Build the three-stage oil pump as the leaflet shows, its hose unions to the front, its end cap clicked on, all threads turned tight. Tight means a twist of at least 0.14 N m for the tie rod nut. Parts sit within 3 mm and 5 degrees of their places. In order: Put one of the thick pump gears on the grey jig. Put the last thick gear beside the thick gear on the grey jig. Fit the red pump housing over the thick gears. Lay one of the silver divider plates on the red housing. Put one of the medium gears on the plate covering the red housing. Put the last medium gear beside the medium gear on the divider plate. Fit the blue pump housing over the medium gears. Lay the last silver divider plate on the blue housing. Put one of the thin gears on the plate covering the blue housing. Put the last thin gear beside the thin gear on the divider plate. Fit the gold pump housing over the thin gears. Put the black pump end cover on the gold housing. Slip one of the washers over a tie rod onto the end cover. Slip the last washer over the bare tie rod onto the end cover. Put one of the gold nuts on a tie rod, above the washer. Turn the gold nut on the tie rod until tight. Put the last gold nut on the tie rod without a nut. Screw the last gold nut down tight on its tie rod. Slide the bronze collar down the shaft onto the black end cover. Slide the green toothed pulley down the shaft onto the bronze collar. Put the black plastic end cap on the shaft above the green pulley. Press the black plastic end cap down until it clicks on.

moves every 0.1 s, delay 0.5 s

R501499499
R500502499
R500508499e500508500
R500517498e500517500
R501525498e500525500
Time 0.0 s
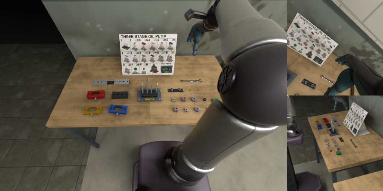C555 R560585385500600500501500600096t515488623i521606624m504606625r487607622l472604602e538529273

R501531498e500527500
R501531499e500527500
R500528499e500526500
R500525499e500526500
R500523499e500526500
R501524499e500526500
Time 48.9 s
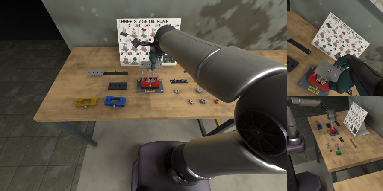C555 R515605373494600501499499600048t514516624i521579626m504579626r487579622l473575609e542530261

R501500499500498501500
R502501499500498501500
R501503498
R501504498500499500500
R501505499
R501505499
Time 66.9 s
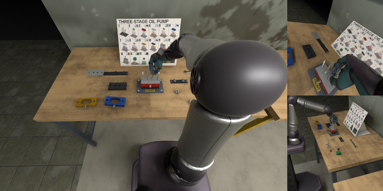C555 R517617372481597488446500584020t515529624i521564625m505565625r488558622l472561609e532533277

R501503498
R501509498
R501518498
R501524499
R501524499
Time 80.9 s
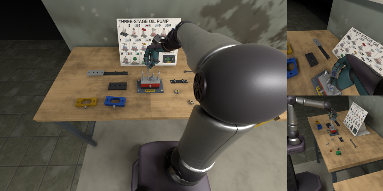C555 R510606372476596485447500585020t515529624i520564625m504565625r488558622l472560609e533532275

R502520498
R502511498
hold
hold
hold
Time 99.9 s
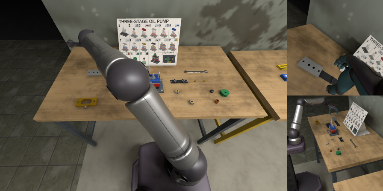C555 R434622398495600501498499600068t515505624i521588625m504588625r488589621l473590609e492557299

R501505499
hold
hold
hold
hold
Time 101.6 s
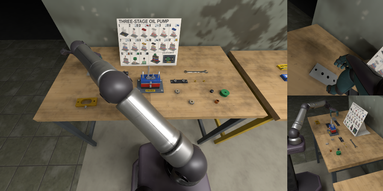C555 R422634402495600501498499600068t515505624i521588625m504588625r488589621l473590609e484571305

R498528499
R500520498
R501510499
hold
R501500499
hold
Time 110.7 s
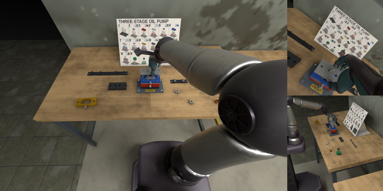C555 R515616373492600498495501600048t515515625i521578626m504578626r488579621l473574609e538530266

R501505499
R501505499
R501506499
R501506499
R501506499
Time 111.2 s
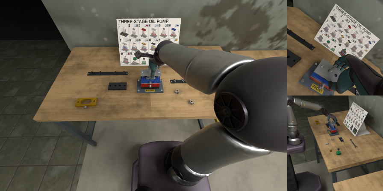C555 R515620373492600498495501600048t515515625i521578626m504578626r488579621l473574609e537530267

R501506499
R501506499
R501506499
R500505499
R500505499
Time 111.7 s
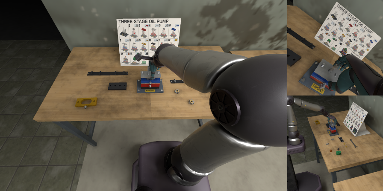C555 R515622373492600498495501600048t515515625i521578626m504578626r488579621l473574609e537531268

R500505499
R501506499
R501505499
hold
hold
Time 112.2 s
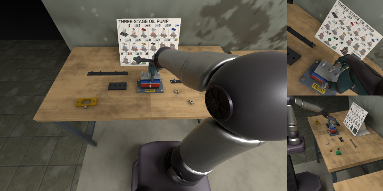C555 R515626373492600498495501600048t515515625i521578626m504578626r488579621l473574609e536531270

hold
R501500499t501515498i499492499m501495499r500498500
Rt500499500i500499500m500499500r500499500
Rt500498500i500502500m500502500r500502500l500502500
Rt500496500i500504500m500504500r500505500l500505500
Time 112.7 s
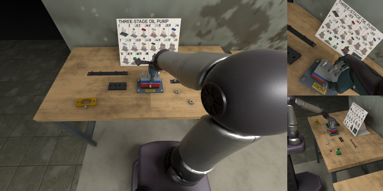C555 R515628373492600498495501600048t515515625i521578626m504578626r488579621l473574609e535531271

Rt500490500i500511500m500511500r500511500l500513500
Rm500509500r500508500l500513500
Rt500495500i500504500m500504500r500504500l500509499
Rt500500499
Rt500502500
hold
R501492499t500501500
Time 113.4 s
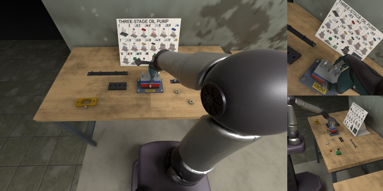C555 R515628373492600498495501600064t515507625i521586626m504586626r488586622l473584610e535531271

R501480499
R501464499
R501450499
R505443498500499500500
R512442497500497500500
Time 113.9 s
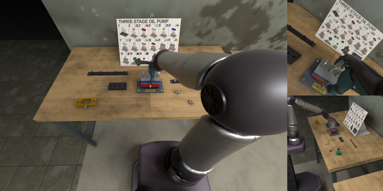C555 R515627373492600498496501600067t515506625i521588626m504588626r488588622l473589609e535531271

R526455493500494500500
R542474489500489500500
R554495486500485500500
R558511486500483501500
R555524486501483501500
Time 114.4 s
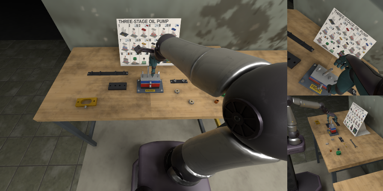C555 R516608372492600498494501600066t515506624i521588626m504587626r488588622l473589609e541530263

R550535488501483501500
R546542488501484500500
R543545490500484500500e479502542
R539548491501485500500e479505551
R534551492501486500500e481509558
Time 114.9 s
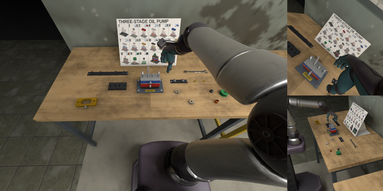C555 R538607367491600497472501596066t515506624i521588626m504587626r488588622l473589609e544530258

R525547494501490500500
R515536496
R506521498
R501510498
hold
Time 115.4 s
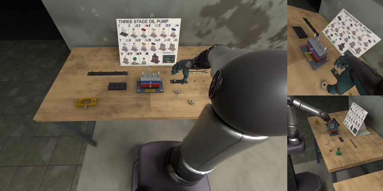C555 R554625363492600496453500588066t515506624i521588626m504587626r488588622l473589609e536532276

hold
hold
hold
hold
R501499499500499500500
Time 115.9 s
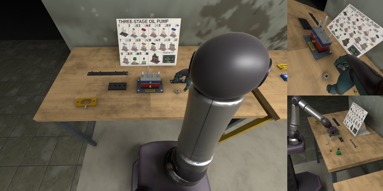C555 R558635362492600496449500586066t515506624i521588626m504587626r488588622l473589609e535534285

hold
hold
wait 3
R500500499
hold
R499500500
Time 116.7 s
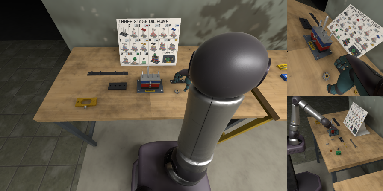C555 R558635362492600495448500586066t515506624i521588626m504587626r488588622l473589609e535534286

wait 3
R499506497t500505500i500496500m500495500r500495500l500495500
R496514496500500499500l500494500
R495525495t500505500m500495500r500495500
R496529496t500503500i500496500m500497500r500497500l499499500
R498527497t500509499i500496499m500497499
R500520498t500501500i500497500m500499500
R500511499t500509499i500496499m500497499
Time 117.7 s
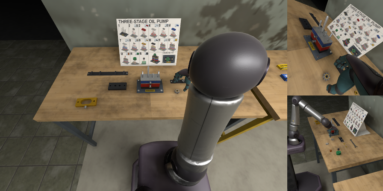C555 R557636362492600495448500586062t515508624i521586626m504585626r488585622l473586609e535534286

Rt500497500i500501500m500501500
Ri500501500m500501500
hold
hold
hold
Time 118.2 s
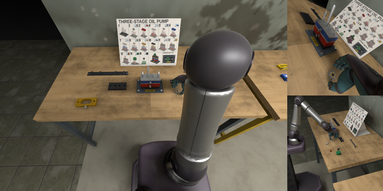C555 R556647361493600495448501586050t515515624i521580625m504581625r488581622l472584609e534537293

Rt500506500i500494500m500494500r500494500l500493500
Rt500512500i500488500m500488500r500488500l500487500
Ri500488500m500488500r500488500l500487500
Rt500510500i500488500m500488500r500488500l500488500
Rt500509500i500495500m500495500r500495500l500495500
Rt500508500i500495500m500495500r500495500l500495500
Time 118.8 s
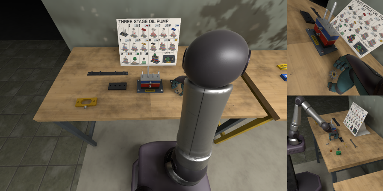C555 R556647361493600495448500586051t515514624i521580625m504580625r488580622l472582609e534537293

Rt500500499i500498499m500499499r500494500l500495500
Rt501507497i500493498m500496498l500496500
Rt502516495i500490497m500494498
Rt502519494i500490497
Rt502519495i500489497m500494498r500499500l500499500
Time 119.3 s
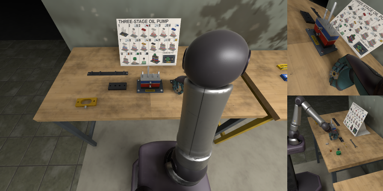C555 R556647361493600495448500586023t515527625i521566626m504566626r488565622l472566609e534537293

Rm500493498l500498500
hold
Rt501514496i499490497
Rt501511497i499492498m500494498
hold
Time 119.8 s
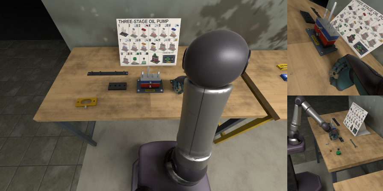C555 R556647361493600495448500586021t515529623i521564625m504565625r488560622l472562609e534537293

R501499499
R501494499
R501487499
R500476499
R497467500
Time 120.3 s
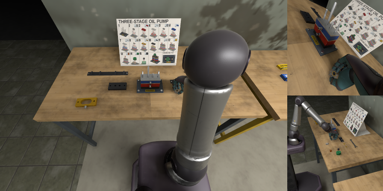C555 R556647361493600495448500586021t515528624i521564625m504565625r488559622l472561609e534537293

R490456502
R482449504
R473446507500499500500t500514496i499491497m501494498
R466449509t501516495i499490497m501493497
R460453511t501518494i500489496
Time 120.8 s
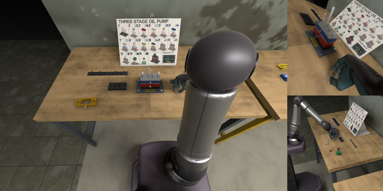C555 R556641361493600495448500586021t515528624i521564625m503565625r488559622l472561609e535535287

R456458512
R451469514i500489497
R446481516
R444496516501499501500
R448507514e484502513
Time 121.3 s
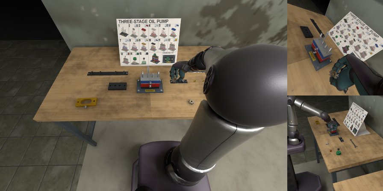C555 R544619364493600495447501585020t515529624i521564625m504565625r488559622l472561609e537531271

R465513509e485503512
R483513504500500500500
R497509501
hold
hold
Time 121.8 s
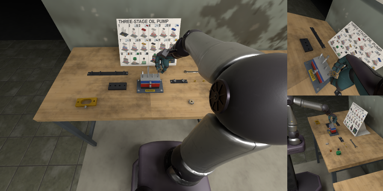C555 R520613372493600495447500585020t515529623i521564625m504565625r488559622l472561609e536531270

hold
hold
hold
hold
R500499498
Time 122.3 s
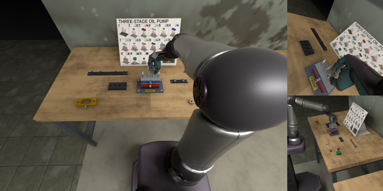C555 R517616373493600495447500585020t515529623i521564625m504565625r488559622l472561609e533531272

R500500498
R500502498
R500504498
R501505499
R501505499
R501505499
R501505499
R501504499
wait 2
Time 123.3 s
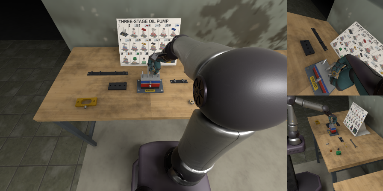C555 R517617372493600495447500585020t515529623i521564625m504565625r488559622l472561609e533531272

hold
R501503499
R501507499
R501511499
R501512498
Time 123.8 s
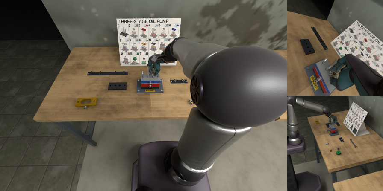C555 R517619372493600495447500585020t515529623i521564625m504565625r488559622l472561609e532532273

R501510498
R501507499
R501504499t502516495i499488496m500491497
hold
hold
hold
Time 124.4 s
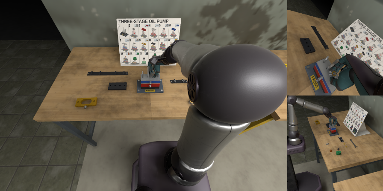C555 R517623372493600495447500585020t515529623i521564625m504565625r488559622l472561609e531532275

Rt501509498i500494499m500496499
Rt499500500i501500500m501500500
Rt500498500i500502500m500502500r500502500l500502500
Rt500496500i500504500m500504500r500505500l500505500
Rt500490500i499511500m500511500r500511500l499514500
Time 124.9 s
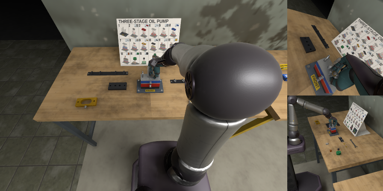C555 R517625372493600495447500585020t515529623i520564625m504564625r488559622l472561609e531532276

Rt500488500i500514499m500514499r500516500l499513501
R500499499t500492501i500509500m500513500r500514500l500513500
Rt500497501i501503500m500507500r500508500
Rm500499500
Rt500501500
